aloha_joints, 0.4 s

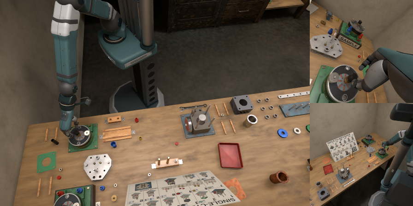R joints -37 35 112 -7 -1, 509 361 139, 5 3 -100, 79 61 6, 19, tips 15 23 124, 16 71 125, 6 44 74. Torso joints 674. Base. Camera 361 872 1014, -27 -41 -87, -83 56 -1
[-0.651, 0.604, 1.950, -0.114, -0.011, 0.20, 0.015, 0.023, 0.124, 0.016, 0.071, 0.125, 0.006, 0.044, 0.074, 0.674, 0.000, 0.000, 0.000]

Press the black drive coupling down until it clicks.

[-0.651, 0.649, 1.821, 0.082, -0.008, 0.20, 0.015, 0.023, 0.124, 0.015, 0.072, 0.125, 0.006, 0.044, 0.074, 0.674, 0.000, 0.000, 0.000]
